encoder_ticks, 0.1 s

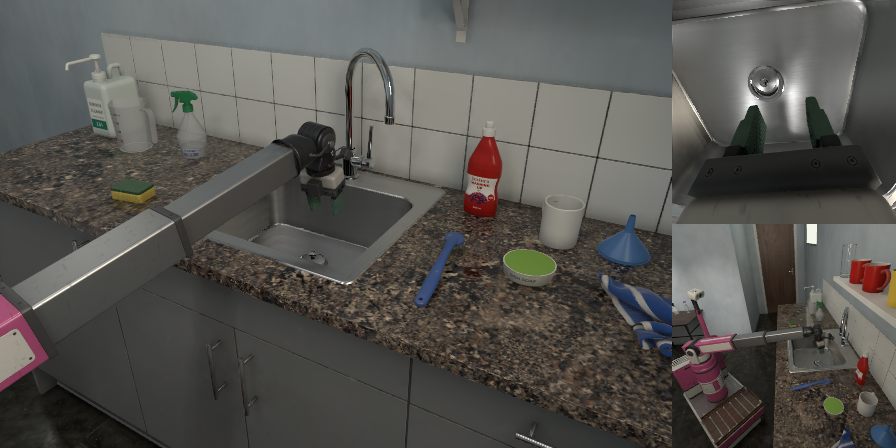R joints -36 100 255 276 1 -89 -14, 821 640 176, 13 12 -98, 76 -65 2, 51. Camera 571 -558 775, 20 86 -47, 97 -23 -1
1641,3181,255,276,2062,1031,1889,51

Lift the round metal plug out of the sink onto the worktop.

1623,3154,251,272,2052,1021,1975,51
